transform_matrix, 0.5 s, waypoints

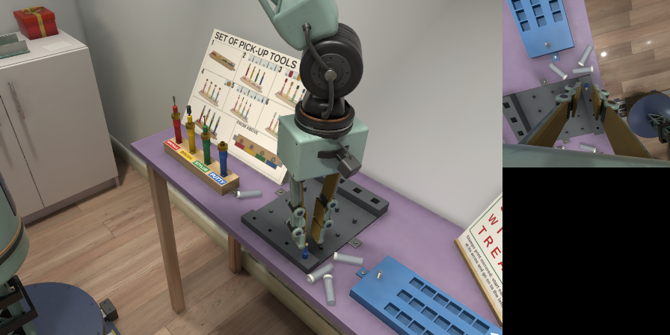R 522 -633 84, 0 0 -100, -93 38 0, 26. Camera 74 -961 637, 54 59 -59, 74 -67 1
matrix: -0.380 -0.925 0.001 0.522 -0.925 0.380 0.002 -0.633 -0.002 0.000 -1.000 0.084; gripper: 0.026

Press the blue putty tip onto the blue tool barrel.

matrix: -0.380 -0.925 0.000 0.522 -0.925 0.380 -0.001 -0.632 0.001 0.000 -1.000 0.036
